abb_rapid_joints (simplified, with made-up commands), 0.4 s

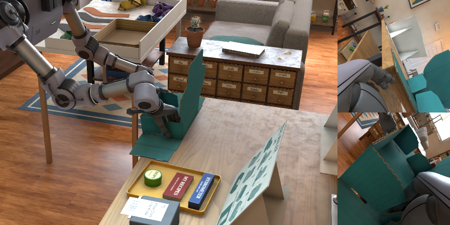R joints 32 -8 80 29 -90 -87, 618 -108 859, 36 0 -93, 1 100 1, 0, tips 15 38 123, 21 50 125, 5 50 124, -11 50 121, -29 49 109. L joints 0 27 70 138 -57 -12, 471 252 821, 17 -96 22, -98 -14 14, 96, tips 15 12 123, 26 -105 124, 5 -106 125, -16 -106 121, -39 -101 104. Torso joints 440. Base. Camera 1059 -1665 1781, -24 85 -46, 96 29 2
T_ROB_R: MoveAbsJ [32.2,-8.0,80.0,29.3,-89.8,-87.2], v10, fine, tool0;
T_ROB_R: g_MoveTo 0.0;
T_ROB_R: Set_thumb [14.6,38.0,123.4];
T_ROB_R: Set_index [20.7,49.9,124.5];
T_ROB_R: Set_middle [5.0,50.1,124.2];
T_ROB_R: Set_ring [-11.0,49.9,121.3];
T_ROB_R: Set_little [-28.6,49.4,108.9];
T_ROB_L: MoveAbsJ [-0.3,27.4,69.8,137.8,-57.0,-11.5], v10, fine, tool0;
T_ROB_L: g_MoveTo 96.0;
T_ROB_L: Set_thumb [15.1,12.0,123.1];
T_ROB_L: Set_index [25.9,-105.4,124.4];
T_ROB_L: Set_middle [5.0,-106.2,125.1];
T_ROB_L: Set_ring [-16.1,-106.4,121.5];
T_ROB_L: Set_little [-39.5,-101.0,103.8];
Set_torso [440.3];
Set_base [0.0,0.0,0.0];

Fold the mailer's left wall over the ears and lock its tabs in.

T_ROB_R: MoveAbsJ [31.8,-7.6,78.4,29.2,-88.8,-87.8], v30, fine, tool0;
T_ROB_R: g_MoveTo 0.4;
T_ROB_R: Set_thumb [18.8,65.4,110.3];
T_ROB_R: Set_index [19.7,35.7,117.7];
T_ROB_R: Set_middle [5.0,44.5,120.6];
T_ROB_R: Set_ring [-11.0,46.2,119.5];
T_ROB_R: Set_little [-28.6,47.8,108.4];
T_ROB_L: MoveAbsJ [1.4,26.9,68.8,136.4,-56.9,-10.6], v40, fine, tool0;
T_ROB_L: Set_thumb [15.2,12.0,123.1];
T_ROB_L: Set_index [26.4,-105.4,123.9];
T_ROB_L: Set_middle [5.0,-105.7,125.6];
T_ROB_L: Set_ring [-15.7,-106.4,122.1];
T_ROB_L: Set_little [-40.1,-102.6,102.8];
Set_torso [439.4];
Set_base [-0.1,0.0,0.0];
